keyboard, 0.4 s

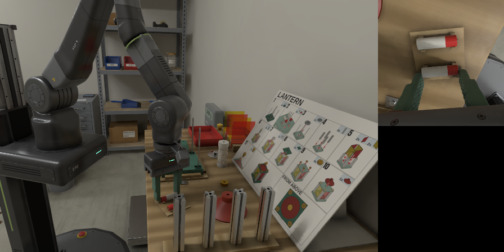R -49 384 562, 0 100 0, -83 0 -56, 49. Base. Camera 406, 1 32 95, 100 -3 0

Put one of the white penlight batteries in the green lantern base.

> d1 r83 w1 q1 x6
